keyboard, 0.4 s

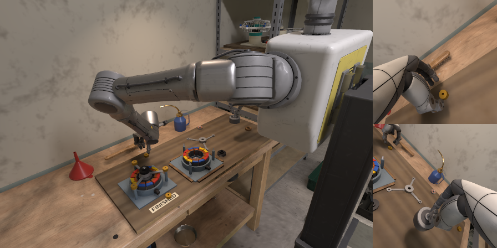R 242 515 1081, 0 100 0, -84 1 54, 0, tips 17 40 134, 18 62 135, 7 49 68, -11 46 60. L -240 640 947, 0 100 0, 67 0 -74, 44, tips 14 -21 134, 25 -82 136, 7 -80 136, -11 -44 71. Base. Camera 709, -2 47 88, 100 4 0

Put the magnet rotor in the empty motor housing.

R> a69 r7 s64 L> x3 thumb 0 -4 0 index 0 3 0 middle 0 3 0
